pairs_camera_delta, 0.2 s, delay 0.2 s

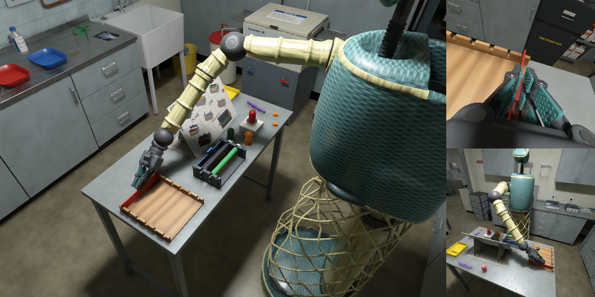R -362 155 1316, -45 89 -8, -83 -38 40, 7. Base. Camera 1105, 0 -72 -70

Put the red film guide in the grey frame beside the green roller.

position x=+1 y=-12 z=-11 rotation rx=+0.1 ry=+0.1 rz=+0.0 grip=-7 | base forward=+0 left=+0 turn_left=+0.0
